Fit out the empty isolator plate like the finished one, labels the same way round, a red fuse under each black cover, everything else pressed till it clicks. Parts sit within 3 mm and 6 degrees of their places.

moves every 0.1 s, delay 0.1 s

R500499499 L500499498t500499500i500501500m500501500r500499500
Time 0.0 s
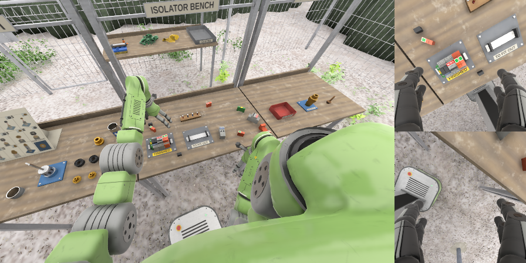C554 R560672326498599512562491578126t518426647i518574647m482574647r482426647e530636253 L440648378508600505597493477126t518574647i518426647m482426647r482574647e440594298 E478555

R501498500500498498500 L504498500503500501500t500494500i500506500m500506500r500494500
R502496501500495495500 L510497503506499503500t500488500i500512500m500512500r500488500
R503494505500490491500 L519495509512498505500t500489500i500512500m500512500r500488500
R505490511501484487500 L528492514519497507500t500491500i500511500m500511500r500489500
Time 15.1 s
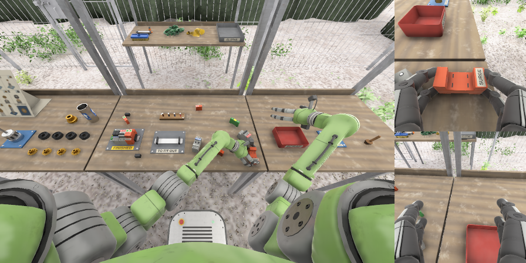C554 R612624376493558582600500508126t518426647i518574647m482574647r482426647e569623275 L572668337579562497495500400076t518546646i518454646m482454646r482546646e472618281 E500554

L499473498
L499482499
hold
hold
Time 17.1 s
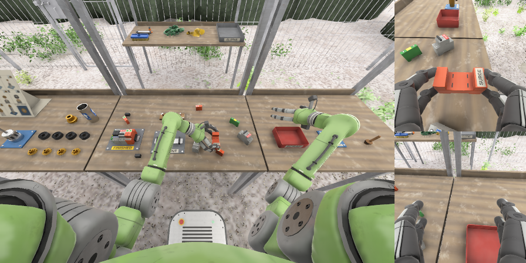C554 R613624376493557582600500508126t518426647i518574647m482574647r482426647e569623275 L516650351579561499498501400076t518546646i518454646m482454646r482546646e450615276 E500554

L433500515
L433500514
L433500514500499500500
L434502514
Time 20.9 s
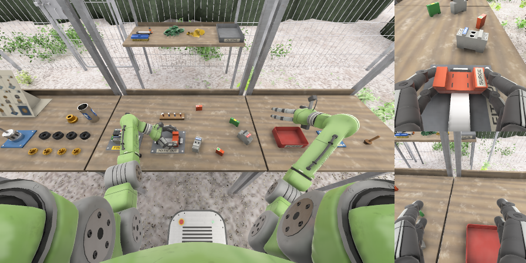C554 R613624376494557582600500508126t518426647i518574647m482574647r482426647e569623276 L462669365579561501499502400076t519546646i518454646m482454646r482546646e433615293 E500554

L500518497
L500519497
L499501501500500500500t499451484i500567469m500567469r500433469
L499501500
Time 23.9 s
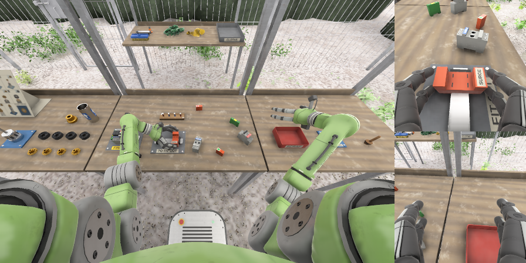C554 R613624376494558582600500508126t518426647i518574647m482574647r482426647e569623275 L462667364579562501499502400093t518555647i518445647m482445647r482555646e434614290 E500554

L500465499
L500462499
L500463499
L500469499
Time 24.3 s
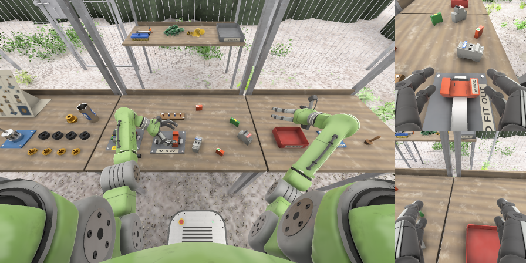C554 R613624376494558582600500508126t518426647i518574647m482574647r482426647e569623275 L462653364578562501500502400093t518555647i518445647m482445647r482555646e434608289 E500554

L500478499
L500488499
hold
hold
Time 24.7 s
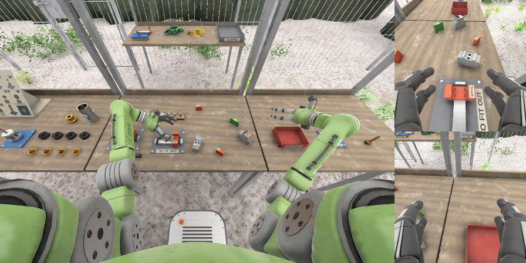C554 R613624376494558582600500508126t518426647i518574647m482574647r482426647e569623275 L462645364579562501499502400093t518555647i518445647m482445647r482555646e434605290 E500554

hold
hold
B500501500
B503508500
B508519500
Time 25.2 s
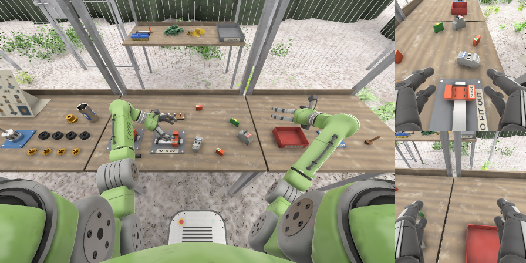C554 R613624376493558582600500508126t518426647i518574647m482574647r482426647e569623275 L462645364579562500499502400093t518555647i518445647m482445647r482555646e434605290 E500554

B514533501
B518544501
B521553501
B523558501
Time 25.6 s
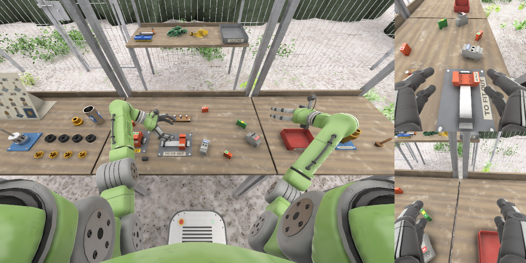C554 R611624376493557582600500508126t518426647i518574647m482574647r482426647e570623274 L461645365579562501499502400093t518555647i518445647m482445647r482555646e435605289 E500554

B524560502
B524559502
B522554501
B518547501
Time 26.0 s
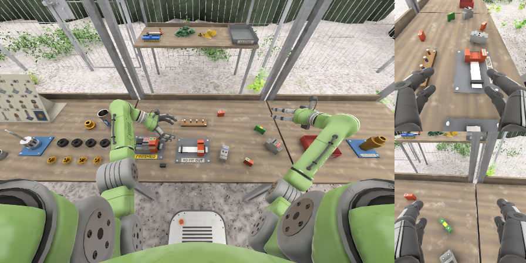C554 R613624376494558582600500508126t518426647i518574647m482574647r482426647e573623273 L463645364579562500499502400093t518555647i518445647m482445647r482555646e438605288 E500554

B514536501
L503498497500500500500 B509524501
L504498497 B505511500
hold
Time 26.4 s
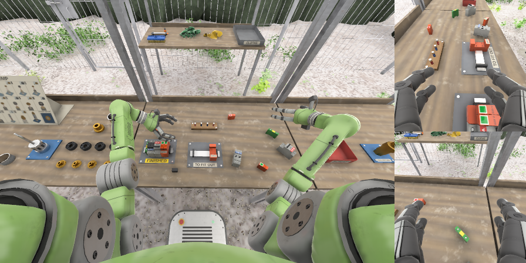C554 R614624375494558581600499508126t518426647i518574647m482574647r482426647e572623273 L464645364579561500499501400093t518555647i518445647m482445647r482555646e437605288 E500554

hold
hold
hold
hold
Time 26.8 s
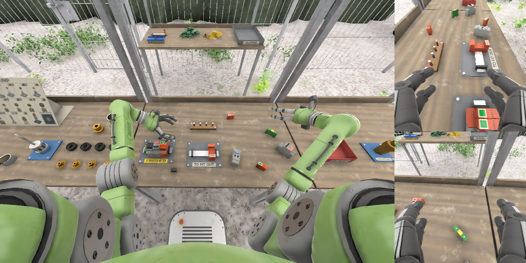C554 R612624376493557582600500508126t518426647i518574647m482574647r482426647e568623275 L462645364579562500499501400093t518555647i518445647m482445647r482555646e433605290 E500554

hold
hold
hold
hold
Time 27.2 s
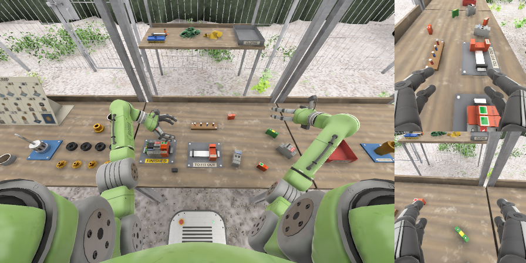C554 R613624376494558582600500508126t518426647i518574647m482574647r482426647e570623275 L463645364579561500499501400093t518555647i518445647m482445647r482555646e435605289 E500554

L496500501500497503500
L490500503500494507500t500498500i500502500m500502500r500497500
L484501506499491512500t500492500i500508500m500508500r500491500
L480502508498488516500t500489500i500511500m500512500r500487500
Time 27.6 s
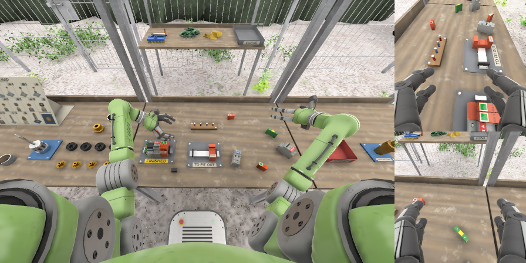C554 R613624376494558582600500508126t518426647i518574647m482574647r482426647e569623275 L460645365575566504505501400091t518554647i518446647m482446647r482553646e434605289 E500554

L477502510498486519500t500490500i500511500m500512500r500487500
L475502511497485520500t500494500i500511500m500512500r500489500
L475502512495484521500t500496500i500505500m500505500r500495500
L474503512494484521500t500496500i500505500m500505500r500497500
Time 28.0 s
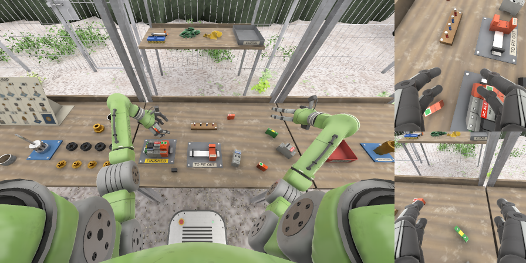C554 R613624376494558582600500508126t518426647i518574647m482574647r482426647e569623275 L450647371552584514524501403067t518543647i518459647m482460647r482539646e436605287 E500554

L474503512492484520500t500503500i500504500m500503500r500497500
L474504512491484519500t500491499i500521497m500520497r500480497
L474504513490484519500t500498500i500501500m500501500r500499500
L475505513490484519500t500490499i500510498m500510498r500491499
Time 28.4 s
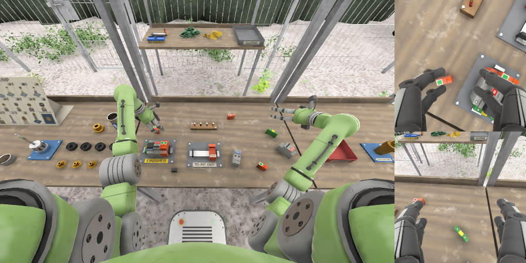C554 R613624376494558582600500508126t518426647i518574647m482574647r482426647e569623275 L438649376524596512546500411052t518538647i518470646m482470646r482529646e437602292 E500554

L477511512490485517500t500501500i500491501m500491501r500509501
L481518509491488513500t500501500r500507501
L488523505494493508500
L495523501
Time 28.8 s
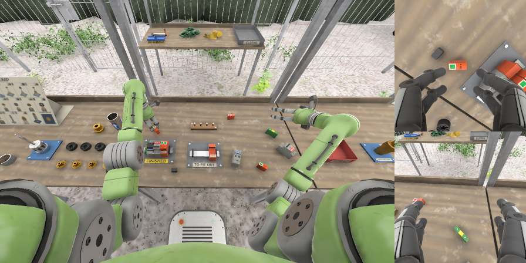C554 R613624375494558582600500508126t518426647i518574647m482574647r482426647e569623275 L429655381501600501562500421055t518537646i518465647m482465647r482535647e438598303 E500554

L499515498
hold
hold
hold
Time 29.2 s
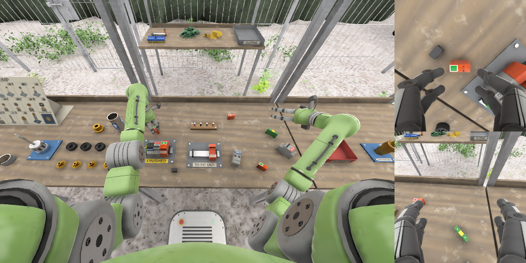C554 R613624375494557582600500508126t518426647i518574647m482574647r482426647e569623275 L428660381500600500563500422058t518537646i518463647m482463647r482537647e438600304 E500554

L499507499500499500500t500498500i500502500m500502500r500498500
L498514499500498499500t500494500i500509499m500509499r500491499
L498518499t500498500i500501500m500502500r500498500
L499516499
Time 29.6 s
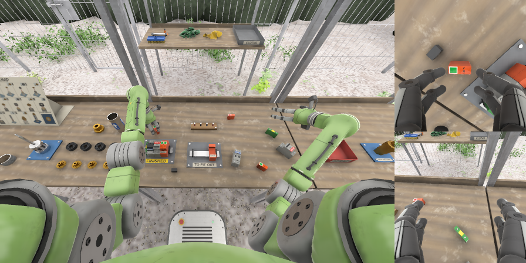C554 R613624375494558582600500508126t518426647i518574647m482574647r482426647e569623275 L428664381500600500564500423050t518534647i518468646m482467646r482533646e438601304 E500554

L499510498
Lm500498500
hold
Lt500497500i500503500m500503500r500497500
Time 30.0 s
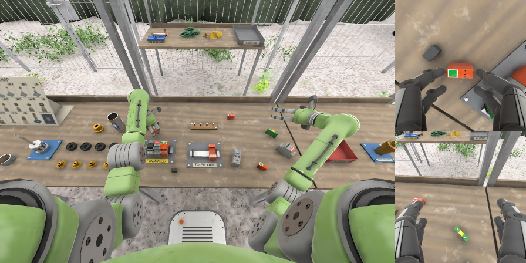C554 R613624375494558582600500508126t518426647i518574647m482574647r482426647e569623275 L428668381500600500564500423054t518535646i518465647m482465647r482534647e438603304 E500554

L500500499t500492500i500509500m500509500r500491500
Lt500488500i500512500m500512500r500488500
Lt500488500i500512500m500512500r500488500
Lt500492498i500512497m500511497r500489497
Lt500474489i500539482m500533484r500467483
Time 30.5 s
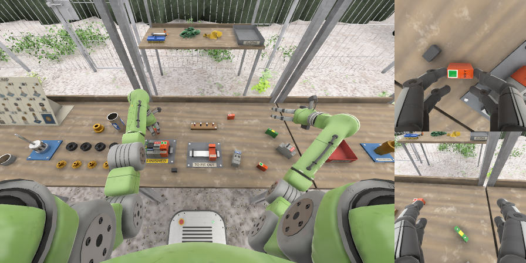C554 R613624375494558582600500508126t518426647i518574647m482574647r482426647e569623275 L428668381500600500564500423041t518527648i518470648m482477647r482523647e438603304 E500554

Lt500459476i500557461m500548465r500451464
Lt500454471i500560453m500545462r500455462
L500497499t500453470i500562451m500537470r500463470
L500488499i500563451
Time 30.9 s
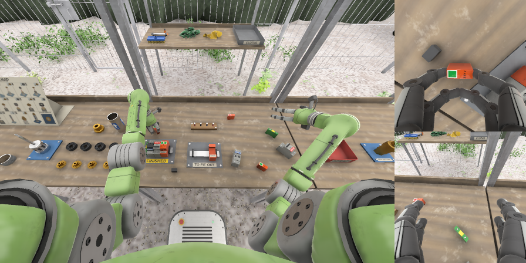C554 R613624375494558582600500508126t518426647i518574647m482574647r482426647e569623275 L428668381500600500564500423037t519525646i518472646m482495638r482504637e438603304 E500554

L500478499r500464472e500494501
L499472499t500455472i500564450r500464470
L499474499
L499482499
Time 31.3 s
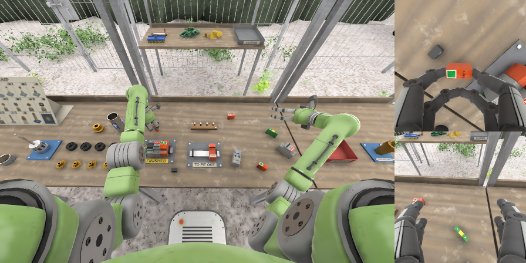C554 R613624375494558582600500508126t518426647i518574647m482574647r482426647e569623275 L428660381500600500564500423037t519524645i518471646m482495639r482504639e438601304 E500554

hold
hold
hold
hold
hold
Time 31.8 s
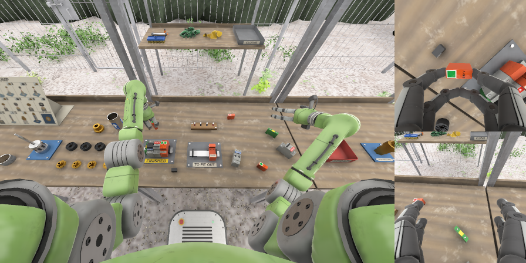C554 R613624375494558582600500508126t518426647i518574647m482574647r482426647e569623275 L428656381500600500564500423037t519524645i518471646m482495639r482504639e438598304 E500554

L502490497
L508482495500502500500
L523482489501505500500
L538488482500509500500
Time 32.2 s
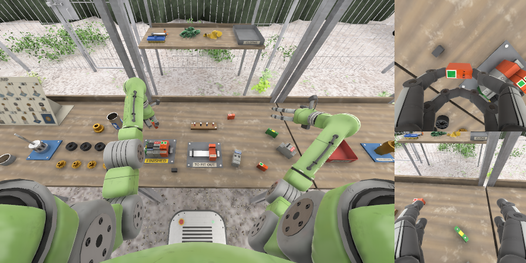C554 R613624375494558582600500508126t518426647i518574647m482574647r482426647e569623275 L430652380500600500563500422037t519524645i518471646m482495639r482504639e439597303 E500554

L549494476500512501500
L555498474500514500500
Re500499501 L557500473500515500500e521509478
L558500473500515500500
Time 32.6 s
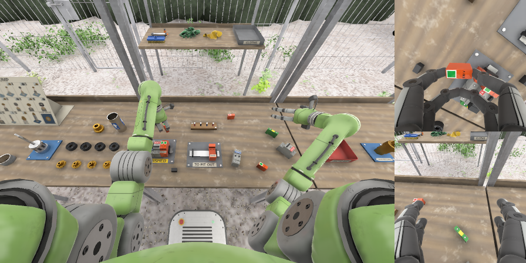C554 R613624376494558582600500508126t518426647i518574647m482574647r482426647e569623275 L451650370500600501548501412037t519524645i518471646m482495639r482504639e446598294 E500554

Re500499501 L558500473499514500500e519509483
Re500498501 L557500473499514499500e518509485
L557500473500515499500
Re500498500 L557500473500515499500e517506488
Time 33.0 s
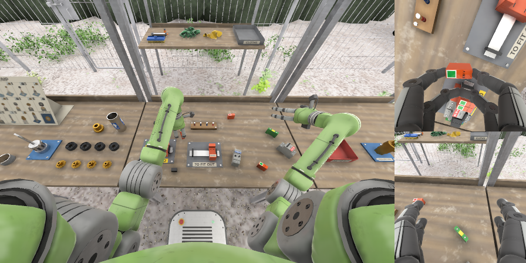C554 R613623376494558581600500508126t518426647i518574647m482574647r482426647e569622275 L474649359499600502529502404037t519524645i518471646m482495639r482504639e454602286 E500554

L557500473500514500500
L557500473500514500500
L553500475500513499500
L547501477499512499500
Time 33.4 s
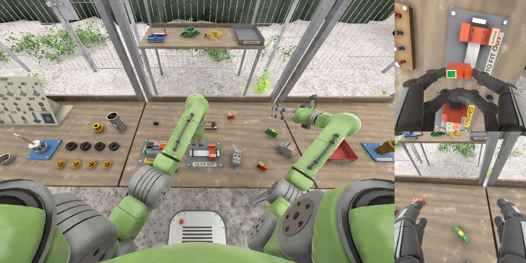C554 R613623376494558582600500508126t518426647i518574647m482574647r482426647e569622275 L498649348499600502509502400037t519524645i518471646m482495639r482504639e461603281 E500554

L533505484499509499500
L519509490500505499500
L507507495500502499500
L501503498
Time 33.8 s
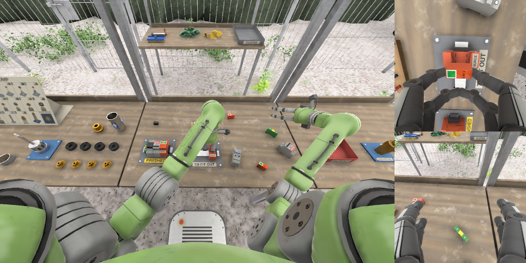C554 R612623376494558582600500508126t518426647i518574647m482574647r482426647e568622275 L510652342500600502498502400037t519524645i518471646m482495639r482504639e466603280 E500554

hold
hold
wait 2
L499500498
L499501498
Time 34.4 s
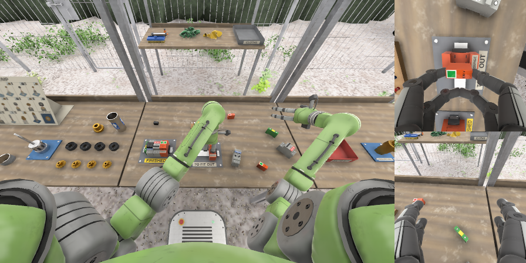C554 R612623376493558582600500508126t518426647i518574647m482574647r482426647e569622275 L510652342500600502498502400037t519524645i518471646m482495639r482504639e466604280 E500554

L499502498
hold
L499501498
L499503499
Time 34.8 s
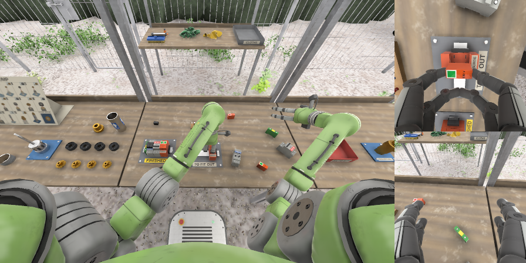C554 R612623376494558582600500508126t518426647i518574647m482574647r482426647e569621275 L510653342500600502498502400037t519524645i518471646m482495639r482504639e466604279 E500554

L499505499
L498505499
L498505499
L499505499
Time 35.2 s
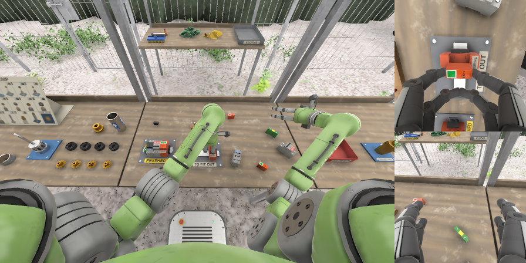C554 R612623376493558582600500508126t518426647i518574647m482574647r482426647e569622275 L510655342500600502498502400037t519524645i518471646m482495639r482504639e466605279 E500554

L499505499
L499505499
hold
L499504499500500500500t500455474i501564449m500538469r500463469
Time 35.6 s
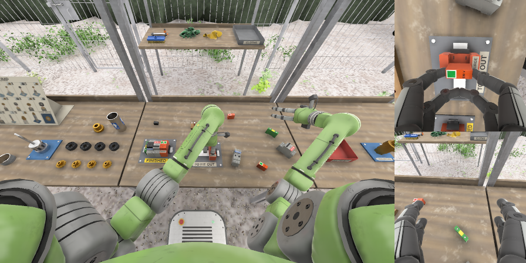C554 R612623376494557582600500508126t518426647i518574647m482574647r482426647e569622275 L511656342500600502497502400037t519524645i518471646m482495639r482504639e466606279 E500554

hold
hold
L498505499
L497508498
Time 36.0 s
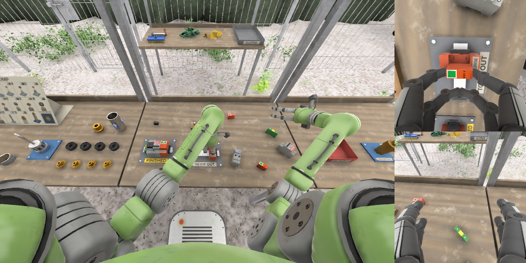C554 R612623376494557582600500508126t518426647i518574647m482574647r482426647e569622275 L511656342501600502497502400037t519525645i518472646m482495639r482504639e466606279 E500554

L497510498
L497510498t499454473i501562452m500538468
L497509498
L497511497499499501500
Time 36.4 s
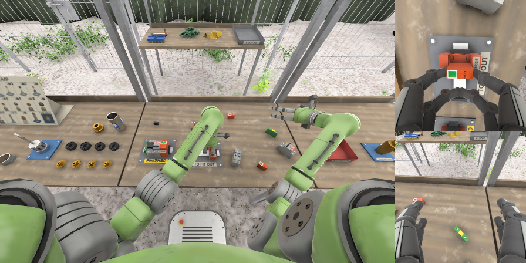C554 R612623376493558582600500508126t518426647i518574647m482574647r482426647e569622275 L510658342501600503497503400037t519526645i518472645m482495639r482504639e465607279 E500554

L497513497
L497515497
L497517497t501453471i500562456
L497519497
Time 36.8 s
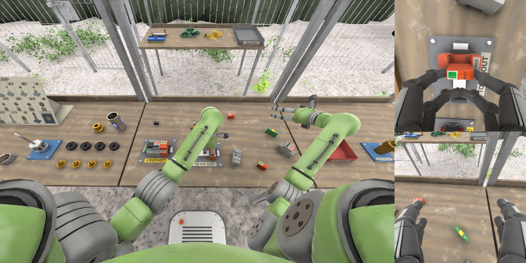C554 R613623376494557582600500508126t518426647i518574647m482574647r482426647e569622276 L510659343502600503499503400037t518526645i518473644m482495639r482504639e465607279 E500554

L497520497
L496522497
L496520497
L496522496t500456475i500563456
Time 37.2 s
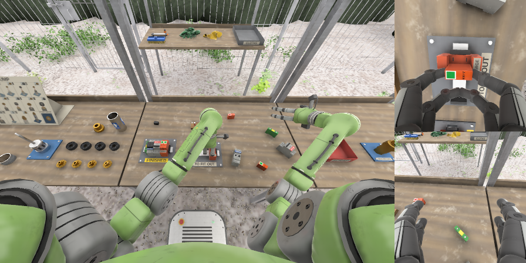C554 R613623376494557582600500508126t518426647i518574647m482574647r482426647e569622276 L511660343503600503498503400037t519524643i518471644m482495639r482504639e465608279 E500554

L496524496
hold
L496524497
hold
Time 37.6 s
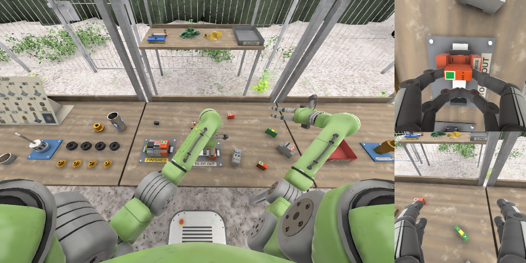C554 R613623376494557582600500508126t518426647i518574647m482574647r482426647e569622276 L511661343504600504498504400037t519523642i518470643m482495639r482504639e465609279 E500554

L496523497497500504500
L500501502500500500500
hold
hold
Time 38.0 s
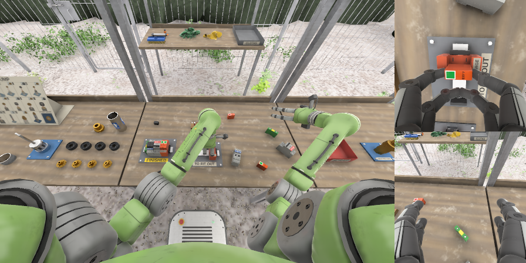C554 R613623376493558582600500508126t518426647i518574647m482574647r482426647e569621275 L511660343505600504498504400037t519525643i518471643m482495639r482504639e464609278 E500554

Lt500454474i500562458
hold
L500503500
L500500500500500500500
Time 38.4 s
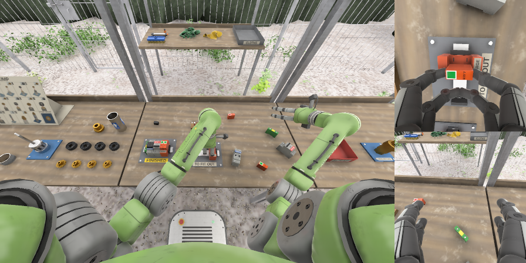C554 R613623376494557582600500508126t518426647i518574647m482574647r482426647e569621276 L511660343504600504498504400037t519525643i518471644m482495639r482504639e464608278 E500554

hold
L500500500
Lt499453473
L499499499
R499500499
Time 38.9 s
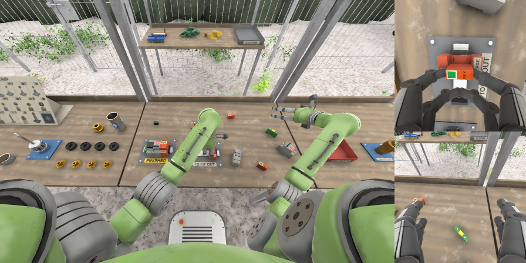C554 R613623376494558582600500508126t518426647i518574647m482574647r482426647e569621275 L510660343505600503498503400037t519525644i518472644m482495639r482504639e464608278 E500554

Lm500537468r500464469
Lm500536468r500465469
Li500562457m500535468
R498501499498502500500t500505500i500495500m500495500r500505500 Lt500474490i500538485m500519487r500481487
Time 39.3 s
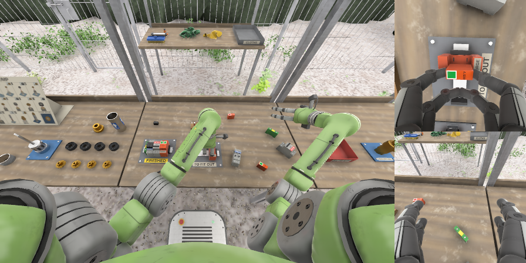C554 R612623376493558582600500508126t518426647i518574647m482574647r482426647e568622275 L510660342504600503498504400037t518525644i518472644m482495639r482504639e464608277 E500554

R498504498495504500500t500511500i500489500m500489500r500511500 Lt500501500i500501500m500497500r500503500
R497509498491508499500t500512500i500489500m500489500r500511500 L499501500i500499500m500496501r500504500
R497514498486511499500t500510500i500489500m500489500r500511500 L500503500t500501499m500495500r500505500
R495518498482514501500t500507500i500489500m500489500r500511500 L499498500t500501500i500499500m500496501r500504501
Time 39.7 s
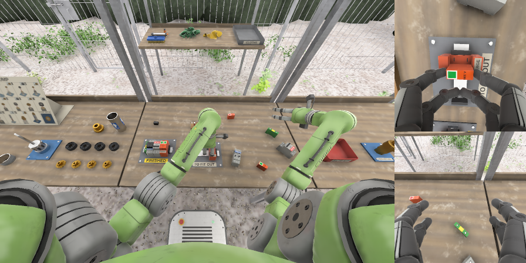C554 R612626375500565576600500500109t518438647i518563647m482563647r482437647e567621275 L510660343505600504498504400042t518528644i518470645m482492640r482507639e464608277 E500554

R495520498480516502500t500505500i500489500m500489500r500511500 L497487500500499500500t500501500i500498500
R496522498479517503500t500505500i500489500m500489500r500511500 L487476503500495498500t500508501i500492501m500485504r500515504e495495500
R496522498479518504500t500506500i500496500m500496500r500504500 L471470506500491495500t500511502m500478505r500522506e486501499
R496522497480518505500t500507500i500496500m500496500r500504500 L455473514500486491500t500509502i500495501m500479505r500522505e480504499
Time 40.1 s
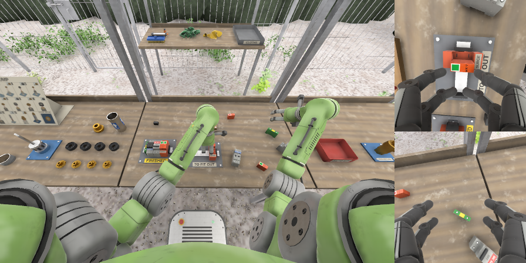C554 R611636374512584553597501477089t518445647i518550647m482550647r482450647e565617281 L507654344506600504503504400051t518533645i518466645m482483642r482516642e463607277 E500554

R496522497480518506500t500508500i500497500m500497500r500503500e501491514 L445480524501482489500t500502501i500500501m500486503r500515503e477503502
R496521498480517507500t500509500i500481498m500481498r500519498e507483529 L440485534502480488500t500497501i500502501e477504508
R497523499480517509500t500498500i500499500m500499500r500501500 L437487541503480488500t500496501m500497501
R498521499482517510500t500500499i500502500m500502500r500498500 L434486541504480489500i500502500
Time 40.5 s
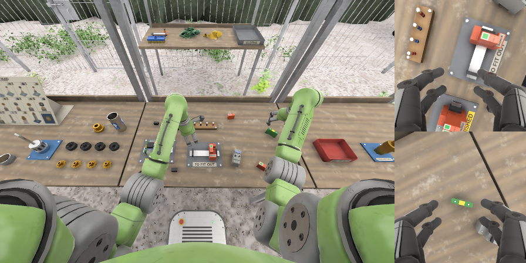C554 R610646373513596524589500454069t518455647i518540646m482540646r482460646e567611291 L486646356521597509528503404057t518537646i518464647m482466646r482534646e455609278 E500554

R498521497485516510500 L430487533505479489500t500499500m500499500r500501501
R498519497488513509500t500502500 L427486524506479489500r500500501
R498518496492508506500 L425486518507479490500
R498514497497504503500e503496507 L425486514508480491500e475505499
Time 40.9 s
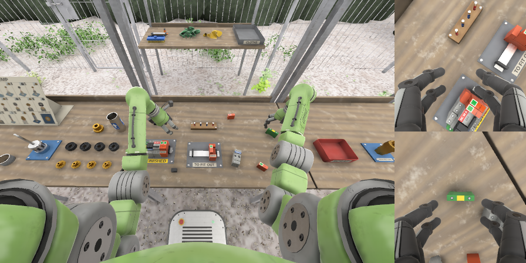C554 R609656371501600502577500436076t518453646i518546647m482546647r482454647e572602301 L457640369532592523555501417054t518535647i518465646m482465647r482535647e444608281 E500554

Re502500503 L427487510509480491500
L429487507510480491500
L432487505510479492500
R500500499500500500500 L435487503510479493500
